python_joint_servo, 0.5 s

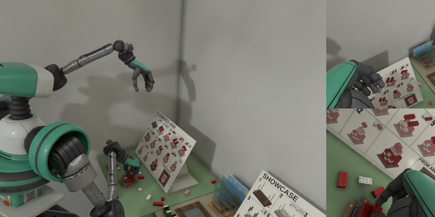R joints 15 25 -32 118 -7 -94 64, 456 -165 39, 2 2 -100, 87 -50 1, 4, tips 14 32 124, 16 58 125, 7 45 63, -10 43 56, -22 41 51. L joints 125 -11 -81 35 111 -79 26, 508 -197 500, -27 -22 -94, -82 57 10, 45, tips 15 -17 124, 21 -77 125, 4 -77 125, -13 -77 122, -28 -80 109. Torso joints 267. Base. Camera -427 -862 878, 79 47 -38, 52 -85 3
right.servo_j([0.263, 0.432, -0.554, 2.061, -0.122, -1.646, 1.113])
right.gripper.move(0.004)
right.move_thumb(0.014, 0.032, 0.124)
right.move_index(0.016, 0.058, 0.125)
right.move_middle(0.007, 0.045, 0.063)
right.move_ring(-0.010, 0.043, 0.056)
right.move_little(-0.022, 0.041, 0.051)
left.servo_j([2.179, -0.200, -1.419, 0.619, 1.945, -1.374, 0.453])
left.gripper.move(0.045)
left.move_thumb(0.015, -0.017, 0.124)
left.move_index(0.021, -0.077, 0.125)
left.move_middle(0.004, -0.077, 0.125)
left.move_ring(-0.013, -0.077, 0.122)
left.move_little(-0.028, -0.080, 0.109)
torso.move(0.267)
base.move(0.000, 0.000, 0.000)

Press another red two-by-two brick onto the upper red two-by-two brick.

right.servo_j([0.265, 0.421, -0.559, 2.054, -0.137, -1.656, 1.125])
right.gripper.move(0.000)
right.move_thumb(0.014, 0.046, 0.120)
right.move_index(0.018, 0.047, 0.121)
right.move_ring(-0.010, 0.044, 0.056)
right.move_little(-0.021, 0.041, 0.051)
left.servo_j([2.179, -0.204, -1.419, 0.610, 1.945, -1.376, 0.449])
left.move_index(0.021, -0.078, 0.125)
left.move_little(-0.028, -0.079, 0.109)
